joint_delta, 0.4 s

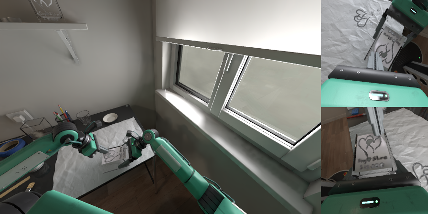R joints 35 -12 -57 81 71 -77 124, 382 311 35, -44 71 -55, 85 52 0, 93. L joints -34 62 32 139 -104 80 -7, 367 383 89, 30 -28 -91, -62 -78 4, 3. Torso joints 538. Camera 137 24 604, 78 20 -59, 25 -97 0

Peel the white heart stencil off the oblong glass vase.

R501500499501501496500490 L513513490508499501523498
